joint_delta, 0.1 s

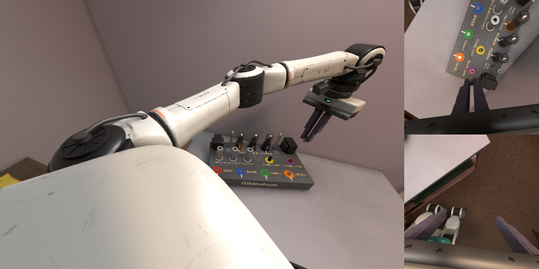R joints 110 62 -77 123 -64 110 -114, 330 -261 1092, 0 0 -100, 0 -100 0, 128. L joints 96 17 -83 38 -94 100 19, 634 226 1005, 0 0 -100, 2 100 0, 9. Torso joints 356. Base. Head 62 40. Camera 110 75 1335, 36 68 -64, 88 -47 0

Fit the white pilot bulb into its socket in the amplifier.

L454518494534492454515491 B500500500
